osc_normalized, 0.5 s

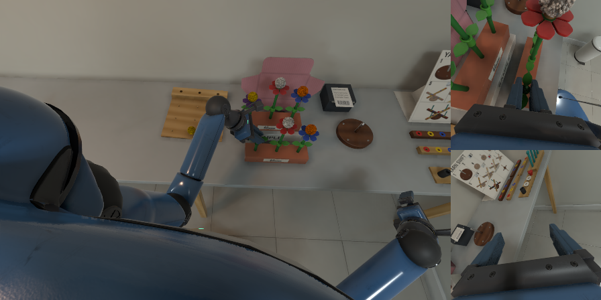R 454 -432 962, 71 -41 -57, -65 -70 -30, 94. L 535 79 937, 28 -59 -76, -90 -43 0, 18. Base. Camera 91 25 1604, 45 19 -87, 39 -92 0

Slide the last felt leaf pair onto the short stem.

[0.000, 0.000, 0.000, 0.000, 0.000, 0.000, -1.00, 0.000, -0.005, -0.117, 0.000, 0.000, 0.000, 0.71, 0.000, 0.000, 0.000]
